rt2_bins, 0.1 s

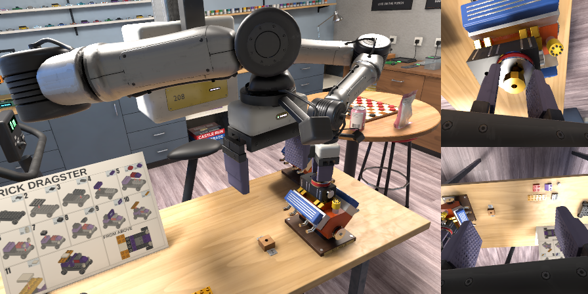R 603 -148 432, 0 0 -100, 0 -100 0, 94. L 411 195 207, -1 0 -100, 86 -51 -1, 35. Base. Camera 889 -380 645, -79 43 -43, 51 85 -8

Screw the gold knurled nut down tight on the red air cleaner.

0 128 128 128 128 128 128 0 128 128 128 128 128 134 254 128 128 128
